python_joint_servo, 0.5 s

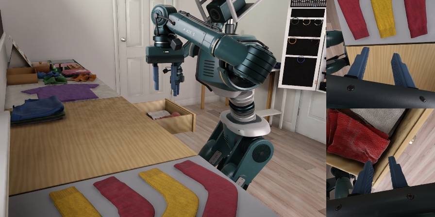R joints 44 129 -89 125 94 -45 26, 134 -526 870, -1 -1 -100, -52 -85 1, 28. L joints 116 70 -87 113 110 -113 -42, 360 327 1125, -1 2 -100, 100 0 -1, 41. Torso joints 386. Base. Camera 519 1219 1337, -16 -94 -30, -99 17 1
right.servo_j([0.775, 2.249, -1.561, 2.176, 1.639, -0.790, 0.456])
right.gripper.move(0.028)
left.servo_j([2.026, 1.223, -1.516, 1.978, 1.918, -1.970, -0.741])
left.gripper.move(0.041)
torso.move(0.386)
base.move(0.000, 0.000, 0.000)

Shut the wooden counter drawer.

right.servo_j([0.890, 2.349, -1.743, 2.115, 1.773, -0.693, -0.095])
right.gripper.move(0.020)
